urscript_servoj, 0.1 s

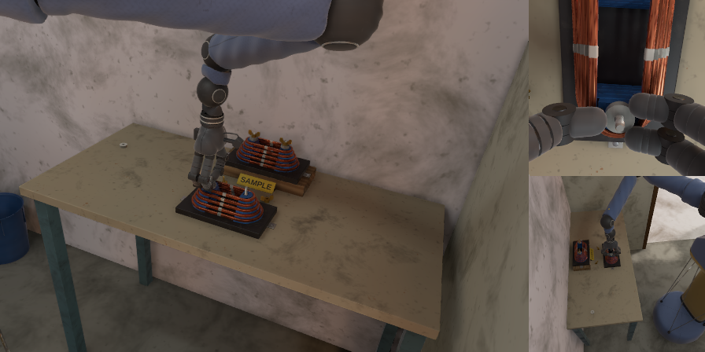R joints 80 76 -106 113 -67 -12 -36, 550 -542 80, 0 -1 -100, -94 33 0, 15, tips 0 -20 158, 15 19 160, -15 18 159. Torso joints 844. Base. Camera -435 -689 702, 86 0 -51, 5 -99 9
servoj([1.3991, 1.3279, -1.8504, 1.9700, -1.1757, -0.2178, -0.6282])
rq_move(229)
set_thumb([0.000, -0.020, 0.158])
set_index([0.015, 0.019, 0.160])
set_middle([-0.015, 0.018, 0.159])
set_torso([0.844])
set_base([0.000, 0.000, 0.0000])

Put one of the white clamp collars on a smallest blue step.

servoj([1.3994, 1.3290, -1.8497, 1.9697, -1.1759, -0.2171, -0.6295])
rq_move(232)
set_thumb([0.000, -0.018, 0.157])
set_index([0.015, 0.018, 0.159])
set_middle([-0.015, 0.018, 0.160])
set_base([0.000, 0.000, 0.0001])
